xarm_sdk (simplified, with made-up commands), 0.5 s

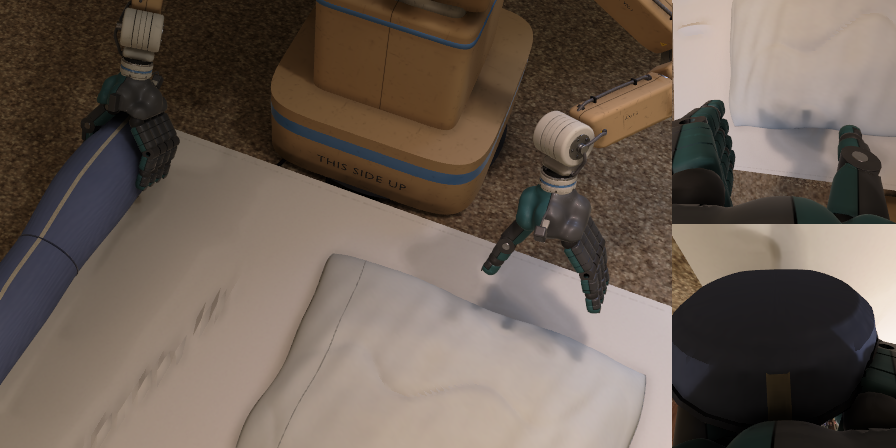R 540 -406 236, 55 1 -84, -2 100 1, 114, tips 0 -72 182, 43 68 184, 14 68 184, -14 68 184, -43 68 184. L 510 430 319, 35 20 -92, 1 -98 -21, 156, tips 0 97 180, 43 -93 183, 14 -93 183, -14 -93 183, -43 -93 183. Camera 1447 353 1673, -54 -18 -82, -38 92 5
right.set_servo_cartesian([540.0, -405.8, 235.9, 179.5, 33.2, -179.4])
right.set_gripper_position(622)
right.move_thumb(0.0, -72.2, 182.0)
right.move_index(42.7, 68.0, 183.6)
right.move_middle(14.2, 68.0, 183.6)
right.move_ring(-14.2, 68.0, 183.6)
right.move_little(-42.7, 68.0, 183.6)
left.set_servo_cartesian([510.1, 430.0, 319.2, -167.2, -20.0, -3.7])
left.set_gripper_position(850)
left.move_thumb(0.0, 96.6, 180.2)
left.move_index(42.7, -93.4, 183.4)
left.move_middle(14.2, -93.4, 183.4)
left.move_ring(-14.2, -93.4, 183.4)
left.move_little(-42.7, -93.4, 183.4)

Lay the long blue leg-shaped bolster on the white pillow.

right.set_servo_cartesian([543.7, -393.6, 247.9, 179.5, 34.5, -178.3])
right.set_gripper_position(520)
right.move_thumb(0.0, -42.0, 180.3)
right.move_index(42.7, 51.5, 183.6)
right.move_middle(14.2, 51.4, 183.6)
right.move_ring(-14.2, 51.5, 183.6)
right.move_little(-42.7, 51.5, 183.6)
left.set_servo_cartesian([510.0, 430.0, 319.2, -167.2, -20.0, -3.7])
